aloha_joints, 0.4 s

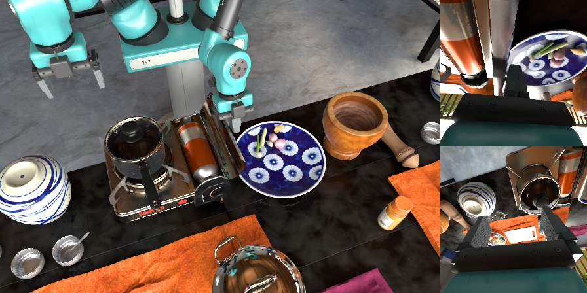R joints -6 22 91 -21 70 14, 605 -323 350, 0 0 -100, 0 100 0, 94. L joints -23 45 112 -56 30 76, 633 28 121, 25 2 -97, -7 100 0, 0. Camera 1203 -175 851, -57 16 -81, 28 96 -1
[-0.403, 0.777, 1.950, -0.986, 0.526, 1.320, 0.00, -0.112, 0.390, 1.593, -0.371, 1.223, 0.252, 1.00]

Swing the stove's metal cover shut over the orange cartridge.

[-0.485, 0.801, 1.866, -0.870, 0.590, 1.269, 0.00, -0.112, 0.389, 1.594, -0.371, 1.223, 0.252, 1.00]
